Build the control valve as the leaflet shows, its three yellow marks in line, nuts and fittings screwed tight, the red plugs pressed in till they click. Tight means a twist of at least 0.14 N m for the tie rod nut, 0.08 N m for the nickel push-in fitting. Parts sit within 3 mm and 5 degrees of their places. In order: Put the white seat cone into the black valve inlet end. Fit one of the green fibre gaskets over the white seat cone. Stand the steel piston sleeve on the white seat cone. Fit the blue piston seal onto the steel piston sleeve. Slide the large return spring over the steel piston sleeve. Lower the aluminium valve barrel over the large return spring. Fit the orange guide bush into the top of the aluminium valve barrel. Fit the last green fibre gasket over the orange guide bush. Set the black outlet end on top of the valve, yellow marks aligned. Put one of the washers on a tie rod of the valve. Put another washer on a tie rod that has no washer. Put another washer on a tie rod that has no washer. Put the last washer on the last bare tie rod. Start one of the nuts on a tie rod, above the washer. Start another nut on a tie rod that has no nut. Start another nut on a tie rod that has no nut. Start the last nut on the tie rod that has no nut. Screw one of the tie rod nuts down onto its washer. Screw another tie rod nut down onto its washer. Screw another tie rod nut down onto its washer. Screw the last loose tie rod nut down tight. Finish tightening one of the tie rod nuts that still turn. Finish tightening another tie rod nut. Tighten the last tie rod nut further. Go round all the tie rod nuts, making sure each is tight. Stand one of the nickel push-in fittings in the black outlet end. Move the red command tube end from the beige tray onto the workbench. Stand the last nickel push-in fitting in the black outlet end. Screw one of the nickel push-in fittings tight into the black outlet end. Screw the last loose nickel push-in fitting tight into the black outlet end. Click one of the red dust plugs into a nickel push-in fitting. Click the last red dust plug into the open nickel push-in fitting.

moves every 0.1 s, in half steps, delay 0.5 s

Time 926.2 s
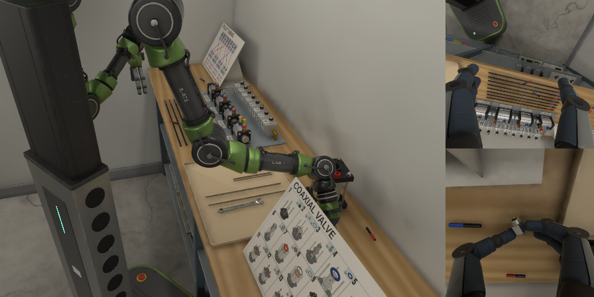C533 R580724458501600501465499594019t500487628i512515629m488530640e490646470 L409665619500600500456500590126t500575645i512426647m488426647e376650539

R475450566520504496500
R469472584534508495500
R464490598544510494500
R460500609551512492500
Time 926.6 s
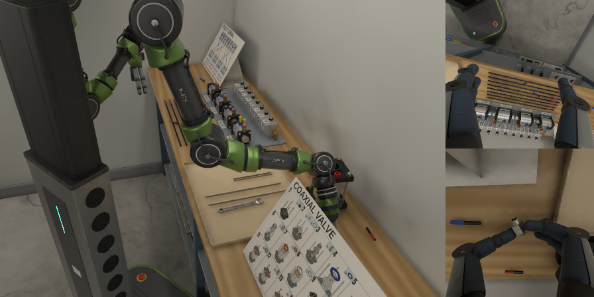C533 R580721460501600501465499594019t500487628i512515629m488531640e489646471 L409665619500600500456500590126t500575645i512426647m488426647e376650539

R457500614556514492500
R456494616560518493500
R455486618561520494500
R457478619563522494500
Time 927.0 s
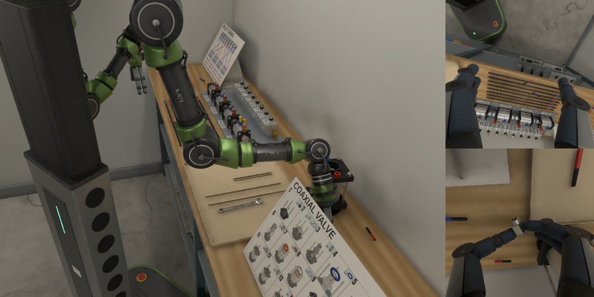C533 R577714471504599512468490594019t500487628i512515629m488531640e484648471 L409665619500600500456500590126t500575645i512426647m488426647e376650539

R460470617565522495500
R462462612566524497500
R464454606566526499500
R466448598565528501500
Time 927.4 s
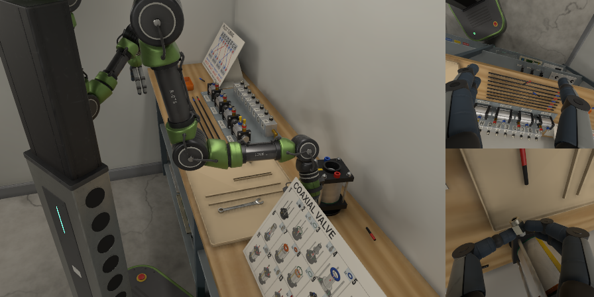C533 R571714489510592539474465590019t500487628i512515629m488531640e476649471 L409665619500600500456500590126t500575645i512426647m488426647e376650539

R471442591565530501500
R474438582566530504500
R478434575566532506500
R482434564563530507500
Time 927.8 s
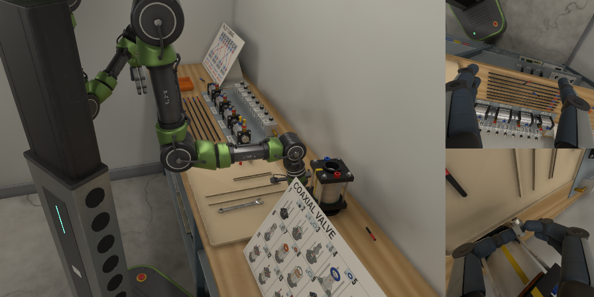C533 R565709507518574565483437576019t500487628i512515629m488531640e468650470 L409665619500600500456500590126t500575645i512426647m488426647e376650539

R488434553563530509500
R492436542558528509500
R495438532556528511500
R498440525553528512500
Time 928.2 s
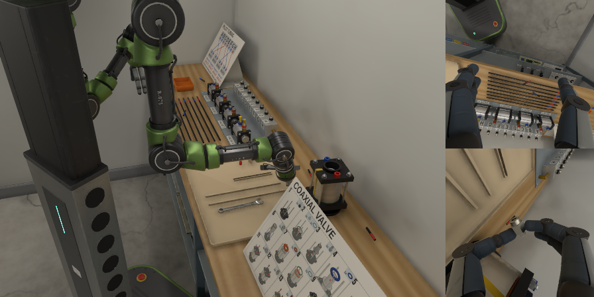C533 R561701521528552581492417556019t500487628i512515629m488531640e460650469 L409665619500600500456500590126t500575645i512426647m488426647e376650539

R499442516552528514500
R503444510550526513500
R503448503550524515500
R507452498546522514500
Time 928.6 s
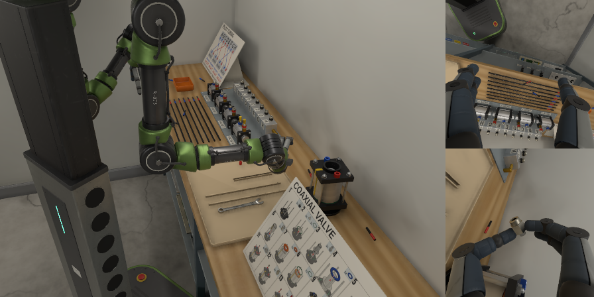C533 R559689531541523588504403523019t500487628i512515629m488531640e454650467 L409665619500600500456500590126t500575645i512426647m488426647e376650539

R509458492544522513500
R510462489542522514500
R510466484540520514500
R510468482540520514500
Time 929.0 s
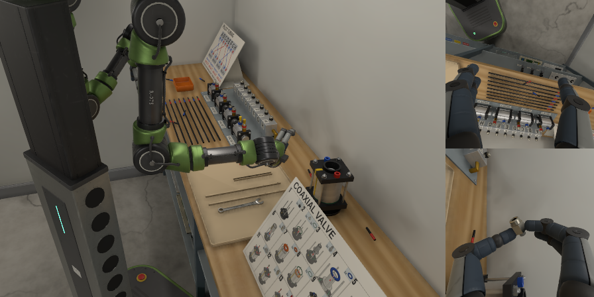C533 R560680534553502584513401495019t500487628i512515629m488531640e449649466 L409665619500600500456500590126t500575645i512426647m488426647e376650539

R511470480538518513500
R512472479538518513500
R512476477535516514500
R514478473535516514500
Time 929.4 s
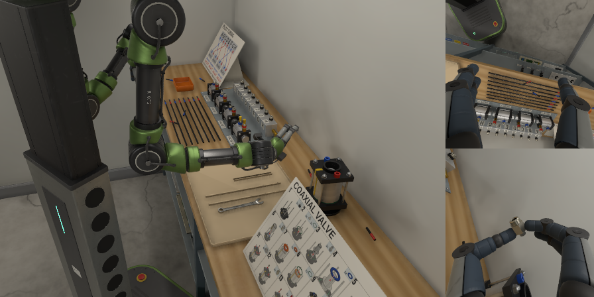C533 R562673533564488576518406470019t500487628i512515629m488531640e447649466 L409665619500600500456500590126t500575645i512426647m488426647e376650539

R514480471535516514500
R515482469535516514500
R515484469533516514500
R514486467533516514500
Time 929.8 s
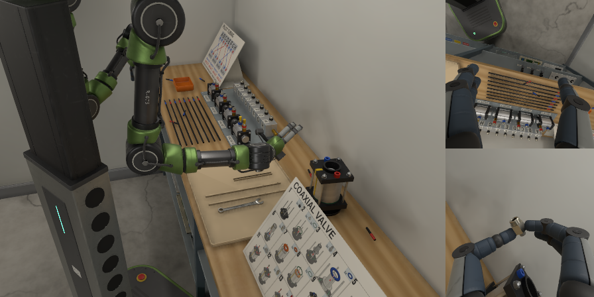C533 R564668530572479566521416450019t500487628i512515629m488531640e445649465 L409665619500600500456500590126t500575645i512426647m488426647e376650539

R514488467533516515500
R514492465533516515500
R514494465533514515500
R515496463533514514500
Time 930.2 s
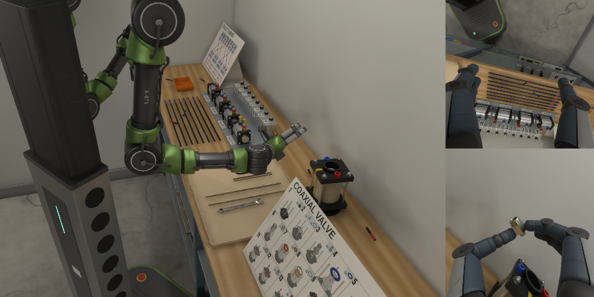C533 R566665526579473555522428434019t500487628i512515629m488531640e444649465 L409665619500600500456500590126t500575645i512426647m488426647e376650539

R516496461535514514500
R516498461535514516500
R514500458535514516500
R515504456535514516500
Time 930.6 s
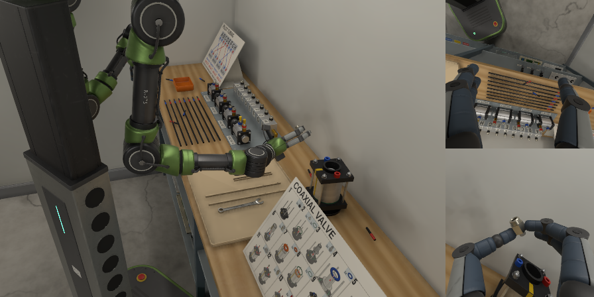C533 R569664521585472545521441422019t500487628i512515629m488531640e443648465 L409665619500600500456500590126t500575645i512426647m488426647e376650539

R516506455535514516500
R516508455537514517500
R516510453538514517500
R515514450540514518500
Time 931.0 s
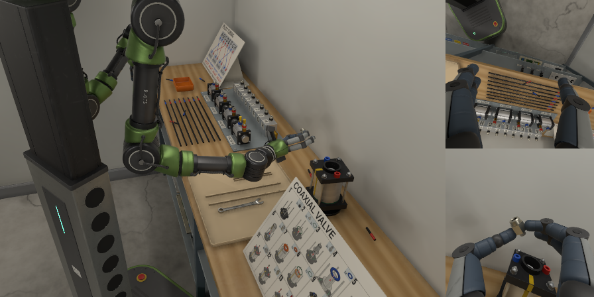C533 R572664515590472532519460410019t500487628i512515629m488531640e443648466 L409665619500600500456500590126t500575645i512426647m488426647e376650539

R516516448540514520500
R516520448542516521500
R514524448542516521500
R514528446543516521500
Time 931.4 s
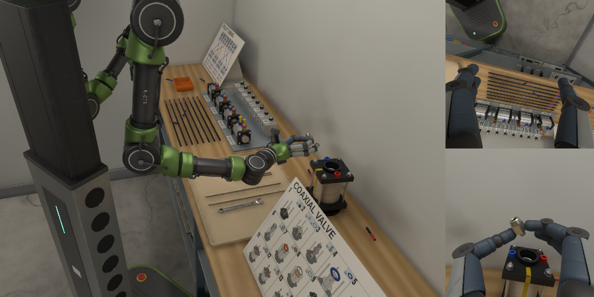C533 R574665508595475520515479403019t500487628i512515629m488531640e443648466 L409665619500600500456500590126t500575645i512426647m488426647e376650539

R514530446545514522500
R518532449544514519500
R523530457540512518500
R537526472530510512500
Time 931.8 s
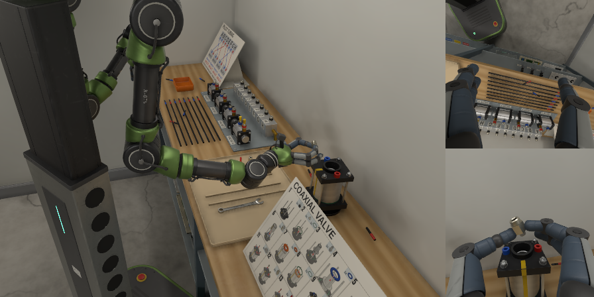C533 R577668500598483508509501400019t500487628i512515629m488531640e443649467 L409665619500600500456500590126t500575645i512426647m488426647e376650539

R550520490520508509500
R562514504
R567512515
R562512515
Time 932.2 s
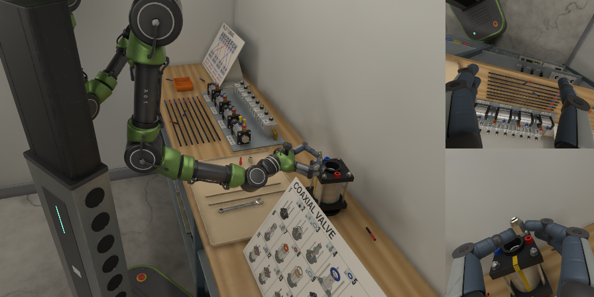C533 R580672493600492499501522403019t500487628i512515629m488531640e444649467 L409665619500600500456500590126t500575645i512426647m488426647e376650539

R550514513
R532518507
R516520503
R506524502
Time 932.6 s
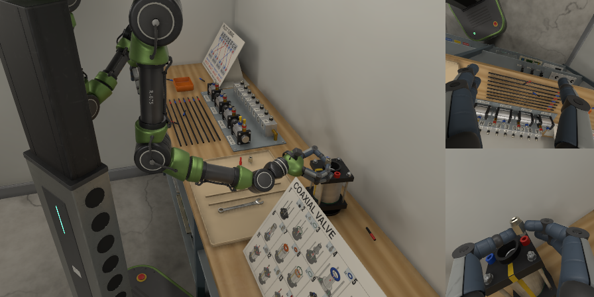C533 R588676490600498494495536407019t500487628i512515629m488531640e451650468 L409665619500600500456500590126t500575645i512426647m488426647e376650539

R500522500
R498520499
R498514499
hold
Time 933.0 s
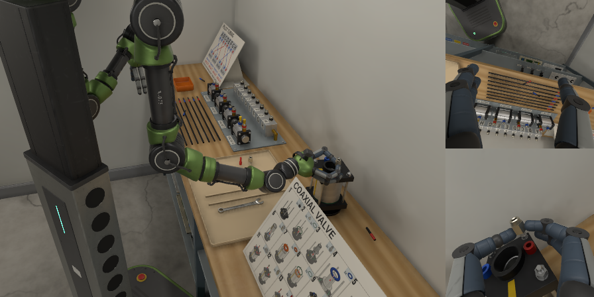C533 R596679492600499493494536407019t500487628i512515629m488531640e460650469 L409665619500600500456500590126t500575645i512426647m488426647e376650539

hold
R498500499
hold
hold
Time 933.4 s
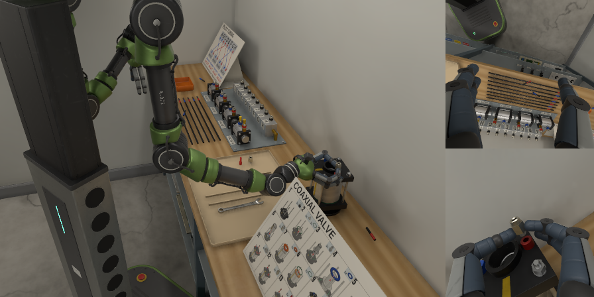C533 R596683492600499493494536407019t500487628i512515629m488531640e463650469 L409665619500600500456500590126t500575645i512426647m488426647e376650539

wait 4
Rm500506502
Rm500508502
Rm500505502
Rm500503502
Rm500502502
Rm500503502
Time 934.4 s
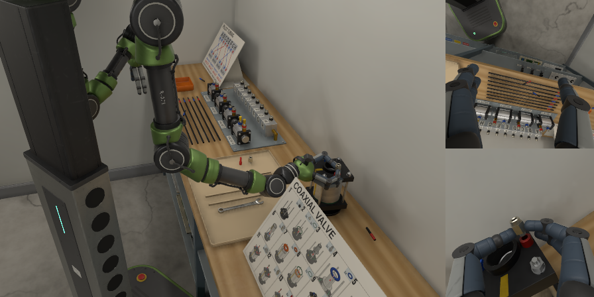C533 R596683492600499493494536407019t500487628i512515629m488531640e464650469 L409665619500600500456500590126t500575645i512426647m488426647e376650539

Rm500503502
Rm500504502
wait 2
R501500498
R503502499
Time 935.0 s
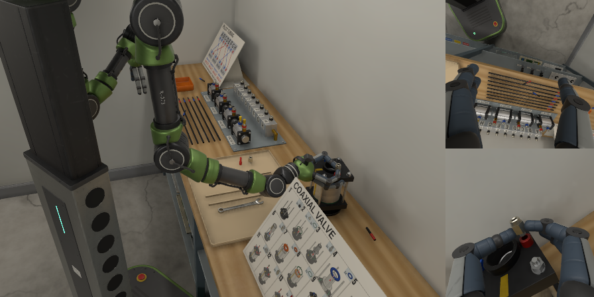C533 R596683492600499493494536407024t500487628i512515629m488539644e464650469 L409665619500600500456500590126t500575645i512426647m488426647e376650539

R503504499
R501506498
R498506499
R498506499
hold
R498504499
hold
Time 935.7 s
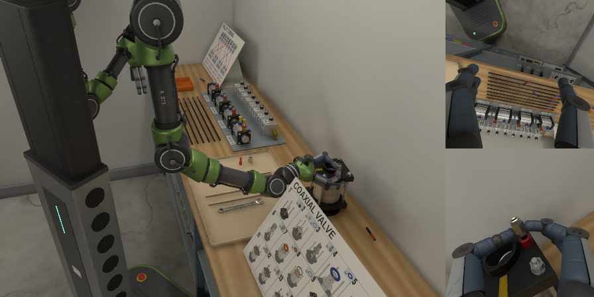C533 R597684492600499493494536407026t500487628i512515629m488543646e464650470 L409665619500600500456500590126t500575645i512426647m488426647e376650539

hold
hold
hold
hold
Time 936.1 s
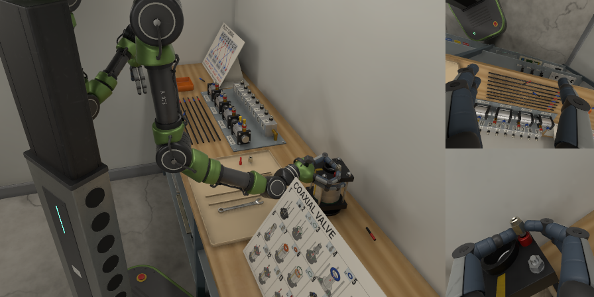C533 R597685492600499493494536407026t500487628i512515629m488543646e465650470 L409665619500600500456500590126t500575645i512426647m488426647e376650539

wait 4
R496500499
hold
hold
hold
Rm500504501
hold
Rm500504501
